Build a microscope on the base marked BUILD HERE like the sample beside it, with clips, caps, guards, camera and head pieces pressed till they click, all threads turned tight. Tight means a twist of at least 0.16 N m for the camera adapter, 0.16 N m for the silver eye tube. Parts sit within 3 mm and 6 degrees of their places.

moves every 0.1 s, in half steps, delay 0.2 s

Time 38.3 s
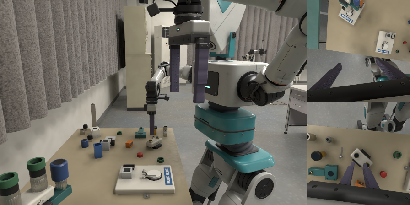C514 R498618553500600498494498400032e527534621 L521530388500600500469500595128e593480381

R506544566
R502530535
R500514516
hold
hold
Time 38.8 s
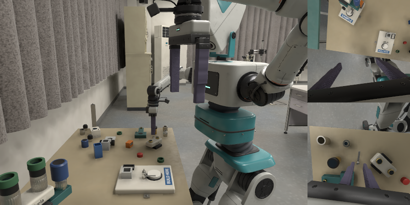C514 R499627568500600499494499400032e542539626 L521530388500600500469500595128e593480381

hold
R500510500
R500522500
R499534502500498500500
R497538500
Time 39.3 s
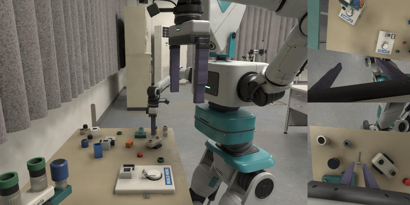C514 R500629568500600500493500400032e542539626 L521530388500600500469500595128e593480381

R500530500
R500518500
hold
hold
hold
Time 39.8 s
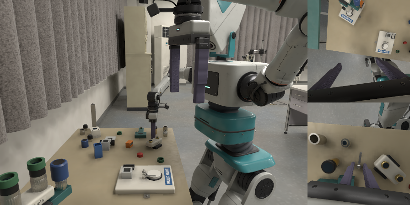C514 R499636568500600500494500400032e538538625 L521530388500600500469500595128e593480381

R498500499500500500468
hold
hold
hold
hold
hold
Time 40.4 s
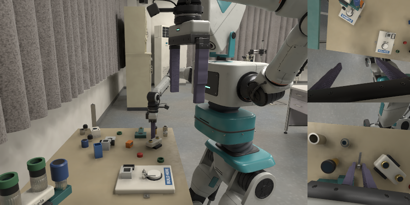C514 R499636568500600500494500400013e538538625 L521530388500600500469500595128e593480381

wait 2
R500494500
R500484500
R499464489
R498436470
R495426442
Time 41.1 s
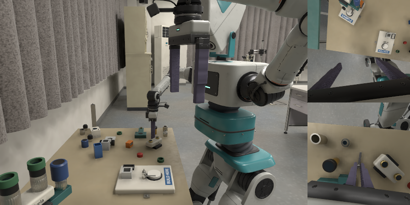C514 R499632567500600499494499400013e539538625 L521530388500600500469500595128e593480381

R492436411501498498500
R490458392501496498500
R490482382
R489496376e378484409
R489500376497498500500e392492395
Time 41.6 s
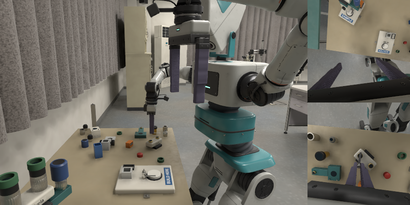C514 R497618546500600501496501400013e521533618 L521530388500600500469500595128e593480381

R489502376e407492386
R488500375497498500500
R489500376
R488500378497498500500
R488500378
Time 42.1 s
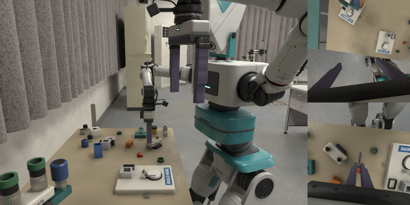C514 R494618512501600501497501400013e492530587 L521530388500600500469500595128e593480381

R488500378499498502500
R488500378499496502500e487504379
R489502383e497506389
R489506396497498500500e504512406
R491520418e507520424
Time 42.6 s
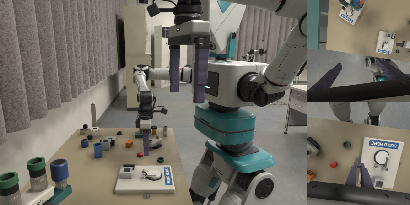C514 R491618475501600501500501400013e483532547 L521530388500600500469500595128e593480381

R490526446e509518448
R493522471
R496512489
R498506499499498502500
hold
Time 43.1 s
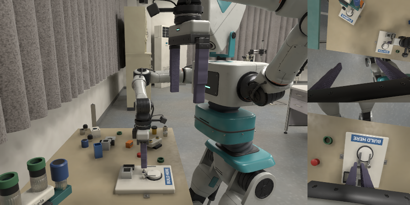C514 R490623462501600500500500400013e484536534 L521530388500600500469500595128e593480381

hold
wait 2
R499504502
R499508502
R500508500
R498508499
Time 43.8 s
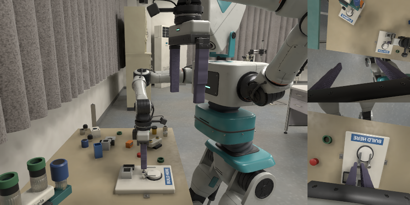C514 R490624462500600500501500400013e484536534 L521530388500600500469500595128e593480381

R500510500
R500510500
R500510500
R502512501
R502512501
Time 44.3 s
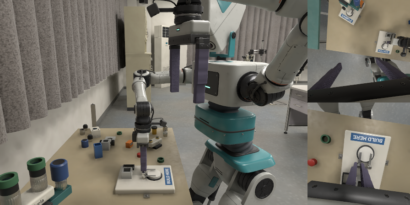C514 R489626462500600500501500400013e484537534 L521530388500600500469500595128e593480381

R502514501
R502518501
R502524501
R502528501
R502532501
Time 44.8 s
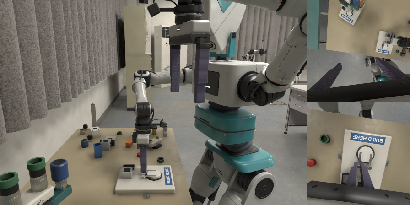C514 R489627462500600500501500400013e485538534 L521530388500600500469500595128e593480381

R502536501
R500500500
hold
hold
hold
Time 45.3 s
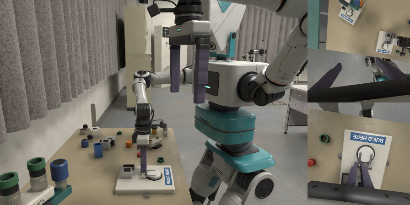C514 R489628462500600500501500400013e485538534 L521530388500600500469500595128e593480381

hold
hold
R502498501500500500517
hold
hold
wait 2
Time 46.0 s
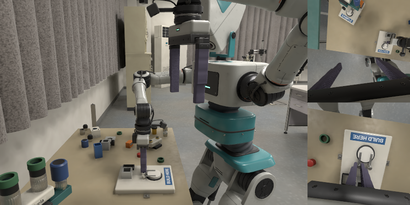C514 R489627462500600500501500400019e485538534 L521530388500600500469500595128e593480381

hold
R500494500
R500484500
R500466500
R500448500
R500446500
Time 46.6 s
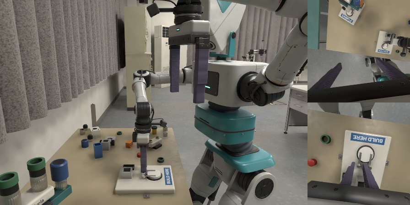C514 R490626462500600500501500400030e484537534 L521530388500600500469500595128e593480381

R500464500
R500482500
hold
hold
hold
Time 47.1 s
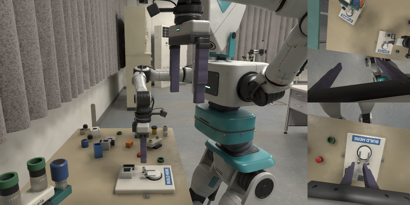C514 R490615462500600500501500400030e484532535 L521530388500600500469500595128e593480381

R498500506500500500532
R495500516500502500500
R486500540500506500500
R479500565500508500500
R471500590500512500500
R468500607501514498500
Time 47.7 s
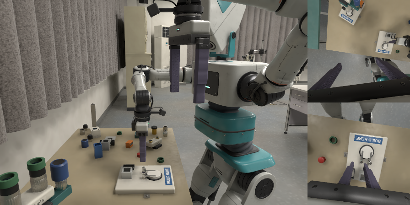C514 R487615468500600500498500400057e483531544 L521530388500600500469500595128e593480381

R465500613501514498500
R464502615501514498500e518490609
R464502615503516500500
R465500613502516501500
R464498615500514500500
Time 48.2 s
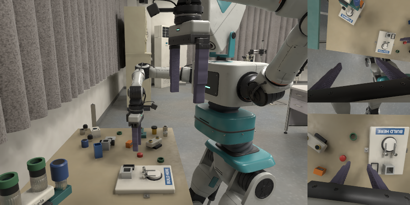C514 R478615498500600499485499401062e486530574 L521530388500600500469500595128e593481381

R463500614501514498500
R466508609503514500500e545500578
R467516602503514500500
R474528584502512501500
R481538562502508501500
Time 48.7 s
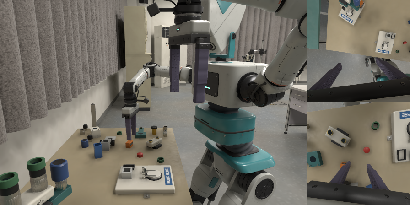C514 R469616529500600500471500404062e499531598 L521530388500600500469500595128e593481381

R487532538
R493518518500502500500
hold
hold
R500500500
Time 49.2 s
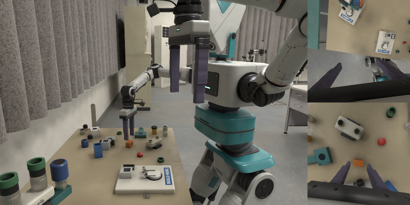C514 R465623541500600500466500406062e503534603 L521530388500600500469500595128e593481381

hold
R500502500
R500510500500502500500
R500522500
R500538500500502500500
R500548500
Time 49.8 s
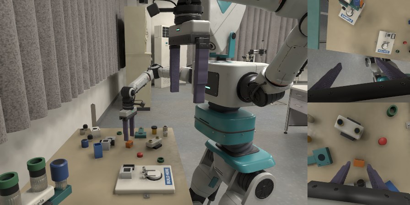C514 R465625541500600500465500406062e502534602 L521530388500600500469500595128e593481381

R498538499502502501500
R500520500
R500508500500500500500
hold
hold
